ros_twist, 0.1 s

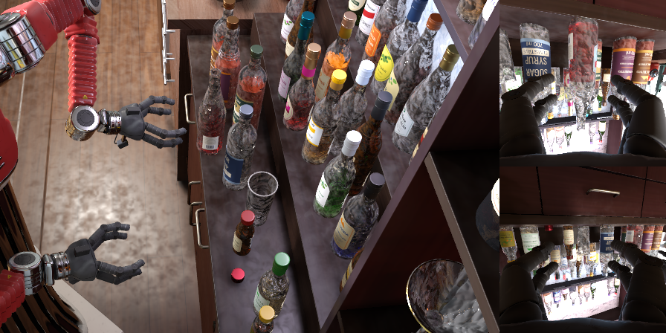R 356 203 921, 45 87 -23, -89 46 0, 85, tips 18 -50 147, 18 50 147, -18 50 147, -18 -50 147. L 209 521 996, 51 82 -26, -85 53 0, 85, tips 18 50 147, 18 -51 146, -18 -51 146, -18 51 146. Camera 886 -251 2188, -29 53 -80, 79 60 11

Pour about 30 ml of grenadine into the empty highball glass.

right_twist: {linear: {x: 0.000, y: 0.000, z: 0.000}, angular: {x: 0.00, y: 0.00, z: 0.00}}
right_gripper: {position: 0.085}
right_thumb: {thumb_x: 0.000, thumb_y: 0.000, thumb_z: 0.000}
right_index: {index_x: 0.000, index_y: 0.000, index_z: 0.000}
right_middle: {middle_x: 0.000, middle_y: 0.000, middle_z: 0.000}
right_ring: {ring_x: 0.000, ring_y: 0.000, ring_z: 0.000}
left_twist: {linear: {x: 0.022, y: 0.044, z: -0.010}, angular: {x: 0.00, y: 0.00, z: 0.00}}
left_gripper: {position: 0.085}
left_thumb: {thumb_x: 0.000, thumb_y: 0.000, thumb_z: 0.000}
left_index: {index_x: 0.000, index_y: 0.000, index_z: 0.000}
left_middle: {middle_x: 0.000, middle_y: 0.000, middle_z: 0.000}
left_ring: {ring_x: 0.000, ring_y: 0.000, ring_z: 0.000}
